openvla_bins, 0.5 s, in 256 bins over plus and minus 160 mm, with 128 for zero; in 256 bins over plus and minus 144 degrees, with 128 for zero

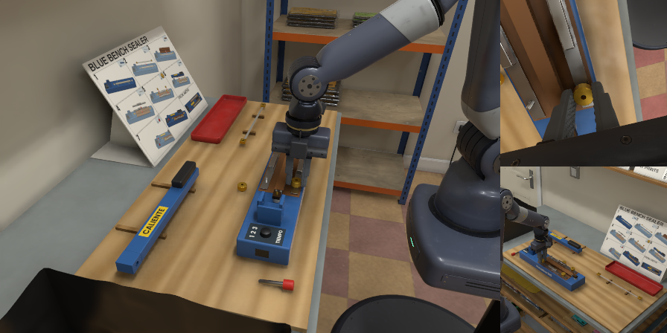R 100 27 811, -2 84 54, 97 14 -18, 21. Base. Camera 1408, 2 -84 -54

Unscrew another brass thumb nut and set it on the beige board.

128 128 128 129 80 97 27 128 128 128
